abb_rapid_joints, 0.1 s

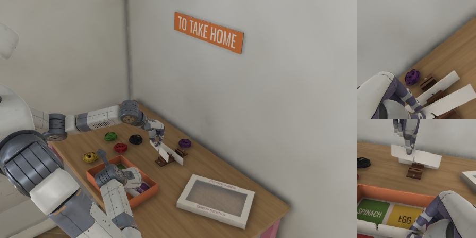R joints 22 37 -62 124 2 -64 93, 434 -29 37, 10 51 -85, 99 -15 3, 0, tips 15 38 124, 17 52 125, 6 45 65, -10 43 57, -22 41 52. L joints 45 12 -48 88 14 -78 42, 641 24 98, 8 -2 -100, -99 11 -8, 0, tips 15 -41 124, 16 -54 126, 6 -44 65, -10 -42 57, -22 -42 52. Torso joints 679. Base. Camera -101 -854 905, 60 61 -51, 73 -69 3
T_ROB_R: MoveAbsJ [21.5,37.3,-61.8,124.2,1.9,-64.0,93.2], vmax, fine, tool0;
T_ROB_R: g_MoveTo 0.0;
T_ROB_R: Set_thumb [15.2,37.8,123.8];
T_ROB_R: Set_index [16.6,51.5,125.3];
T_ROB_R: Set_middle [6.3,44.6,64.7];
T_ROB_R: Set_ring [-10.1,42.7,57.0];
T_ROB_R: Set_little [-21.5,41.0,52.3];
T_ROB_L: MoveAbsJ [44.7,11.5,-47.8,87.7,13.6,-78.5,41.7], vmax, fine, tool0;
T_ROB_L: g_MoveTo 0.0;
T_ROB_L: Set_thumb [14.9,-40.8,124.4];
T_ROB_L: Set_index [16.2,-54.2,126.0];
T_ROB_L: Set_middle [6.5,-44.2,64.8];
T_ROB_L: Set_ring [-9.8,-42.1,57.3];
T_ROB_L: Set_little [-21.9,-41.7,52.0];
Set_torso [679.1];
Set_base [0.0,0.0,0.0];

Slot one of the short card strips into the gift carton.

T_ROB_R: Set_thumb [15.1,44.4,121.6];
T_ROB_R: Set_index [17.1,45.7,123.2];
T_ROB_R: Set_middle [6.3,44.6,64.6];
T_ROB_R: Set_ring [-10.2,43.0,56.7];
T_ROB_R: Set_little [-20.6,40.1,52.9];
T_ROB_L: MoveAbsJ [43.0,16.3,-47.6,93.5,21.4,-75.7,33.0], vmax, fine, tool0;
T_ROB_L: Set_thumb [15.1,-48.5,122.3];
T_ROB_L: Set_index [17.2,-46.3,123.4];
T_ROB_L: Set_middle [6.4,-44.1,65.4];
T_ROB_L: Set_ring [-9.9,-41.4,57.8];
T_ROB_L: Set_little [-21.6,-41.7,51.9];
Set_base [0.0,-0.2,0.0];
